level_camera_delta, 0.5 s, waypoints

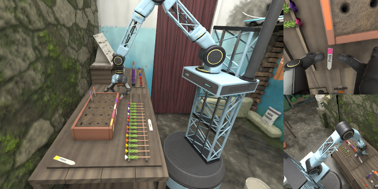R -147 507 1004, 1 100 0, -99 1 16, 33, tips 0 -29 158, 30 125 157, 0 27 160, -30 122 159. Camera 553, 2 44 90, 100 -4 0

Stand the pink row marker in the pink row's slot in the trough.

R500533499499499501501t500500500i500500500m500500500r500503497
